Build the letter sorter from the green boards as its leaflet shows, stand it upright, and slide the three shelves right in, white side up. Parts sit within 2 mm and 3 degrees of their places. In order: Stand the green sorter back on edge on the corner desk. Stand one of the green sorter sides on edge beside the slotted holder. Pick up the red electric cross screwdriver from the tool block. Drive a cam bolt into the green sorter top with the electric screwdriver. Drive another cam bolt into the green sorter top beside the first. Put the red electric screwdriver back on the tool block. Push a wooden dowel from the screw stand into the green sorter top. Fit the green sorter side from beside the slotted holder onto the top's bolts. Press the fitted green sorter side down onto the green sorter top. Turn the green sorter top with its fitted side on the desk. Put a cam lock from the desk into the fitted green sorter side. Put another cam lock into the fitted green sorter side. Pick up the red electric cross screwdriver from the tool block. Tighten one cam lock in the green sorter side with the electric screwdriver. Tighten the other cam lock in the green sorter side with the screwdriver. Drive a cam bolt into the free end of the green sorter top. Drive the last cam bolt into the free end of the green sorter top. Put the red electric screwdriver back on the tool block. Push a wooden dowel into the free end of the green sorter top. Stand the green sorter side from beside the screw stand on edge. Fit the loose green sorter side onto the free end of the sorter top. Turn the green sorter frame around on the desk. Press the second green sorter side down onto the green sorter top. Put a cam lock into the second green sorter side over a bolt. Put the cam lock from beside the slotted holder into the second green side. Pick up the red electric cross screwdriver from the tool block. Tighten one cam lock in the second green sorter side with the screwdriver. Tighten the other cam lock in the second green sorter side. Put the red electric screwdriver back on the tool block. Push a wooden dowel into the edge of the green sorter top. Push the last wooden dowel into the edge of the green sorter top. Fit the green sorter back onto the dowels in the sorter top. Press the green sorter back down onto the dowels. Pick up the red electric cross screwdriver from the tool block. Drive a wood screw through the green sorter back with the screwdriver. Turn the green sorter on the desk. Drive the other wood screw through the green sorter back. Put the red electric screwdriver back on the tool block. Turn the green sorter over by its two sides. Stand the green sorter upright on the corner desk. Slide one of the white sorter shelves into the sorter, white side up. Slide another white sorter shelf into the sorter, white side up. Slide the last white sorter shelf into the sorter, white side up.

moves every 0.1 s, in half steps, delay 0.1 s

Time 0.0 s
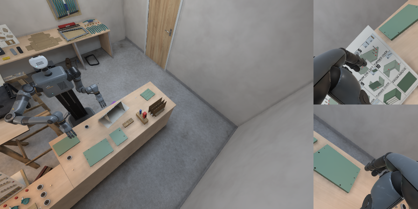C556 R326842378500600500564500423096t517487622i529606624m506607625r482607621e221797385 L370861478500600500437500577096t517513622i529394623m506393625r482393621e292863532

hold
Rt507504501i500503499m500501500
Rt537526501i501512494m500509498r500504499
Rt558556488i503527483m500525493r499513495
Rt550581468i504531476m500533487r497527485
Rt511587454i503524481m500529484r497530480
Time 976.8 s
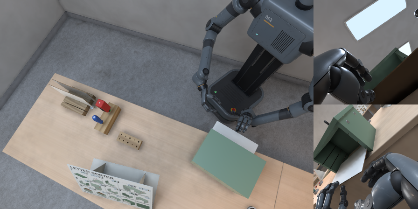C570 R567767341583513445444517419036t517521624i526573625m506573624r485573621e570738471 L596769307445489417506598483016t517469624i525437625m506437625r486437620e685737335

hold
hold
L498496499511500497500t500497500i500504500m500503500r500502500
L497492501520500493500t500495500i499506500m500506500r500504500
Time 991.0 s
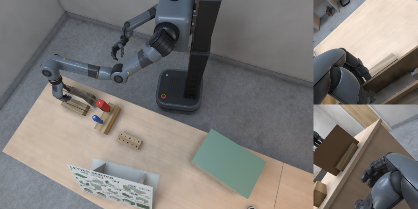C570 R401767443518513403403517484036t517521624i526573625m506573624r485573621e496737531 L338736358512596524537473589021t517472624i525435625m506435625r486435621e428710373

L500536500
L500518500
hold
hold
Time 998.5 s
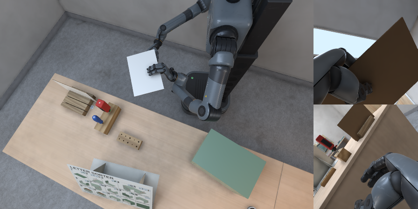C570 R474767429521513403403517481036t517521624i526573625m506573624r485573621e566737520 L475720381402489481492598484000t518457621i524444625m506447624r487449620e550707314

B432500504
Lt506465479i497532481 B435500505
B439500504
B444500504
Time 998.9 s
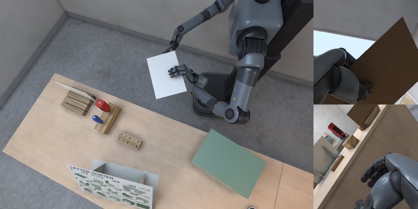C570 R499767425522513403403517480036t517521624i526573625m506573624r485573621e587737517 L502720377403489480492598484000t518458621i524444625m506447624r487449620e573707311

B449500504
B454500503
B461500503
B469500502
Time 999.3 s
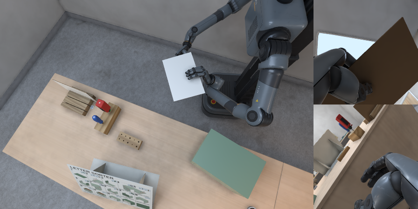C570 R521766421523513404404517479036t517521624i526573625m506573624r485573621e609737514 L524720373403489479492598484000t518458621i524444625m506447624r487449620e598707308

B477500502
B485500501
B493500500
B498500503
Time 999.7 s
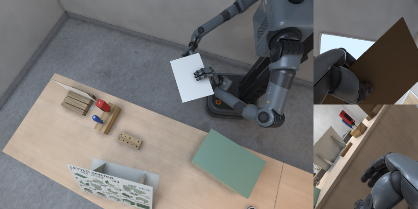C570 R530766420524513404404517479036t517521624i526573625m506573624r485573621e620737513 L533720371403489479493598484000t518458621i524444625m506447624r487449620e610707307

B500500512
B500500524
B500500537
R502498497 L504500497 B500500547
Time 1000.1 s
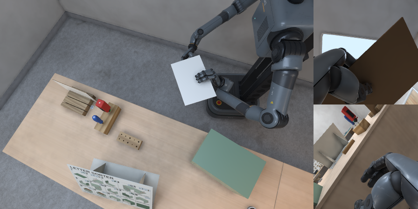C570 R530767414528513405405517474036t517521624i526573625m506573624r485573621e617737512 L536720366404489474494598484000t518458621i524444625m506447624r487449620e614707305

L502500497 B500500556
B500500563
R501500498 B500500569
B500500574
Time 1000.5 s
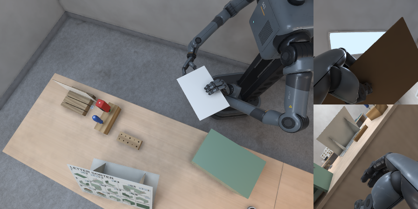C570 R535767391547513413412517455036t517521624i526573625m506573624r485573621e599737503 L550720345411489455497598483000t518458621i524444625m506447624r487449620e640706301

Lt506465480 B500500577
B500500578
B500500577
B500500575
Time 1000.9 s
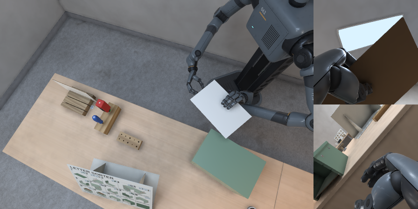C570 R546767365566513426425517436036t517521624i526573625m506573624r485573621e581737490 L571720324424489436501598483000t518458622i524445625m506447624r487449620e669706303

B500500571
B500500564
B500500556
R499500502 B500500547
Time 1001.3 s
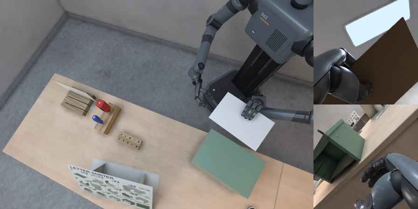C570 R558767348578513439438517424036t517521624i526573625m506573624r485573621e572737479 L590720312437489423504598483000t518458622i524445625m506447624r487449620e688706308

B500500538
B500500526
R499500502 B500500515
R498500503 L496498503
